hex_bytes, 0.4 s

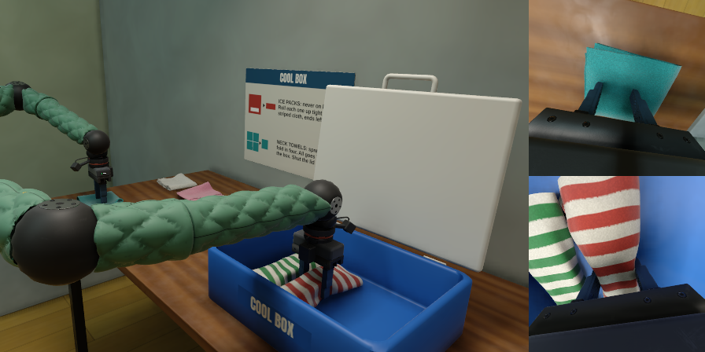R 130 482 799, 0 100 1, 67 1 -75, 53. L -588 492 1388, 0 100 0, -63 0 78, 49. Camera 525, 1 27 96, 100 -3 0

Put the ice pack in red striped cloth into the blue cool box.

7FE7E380F8008008009BC8008008008008008008D1
